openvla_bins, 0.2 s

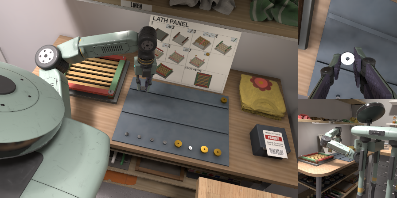R -25 -56 1042, -8 64 77, 99 -5 15, 22. Base. Camera 1682, 8 -63 -77

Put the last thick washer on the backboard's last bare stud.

112 100 149 129 126 126 28 128 128 128
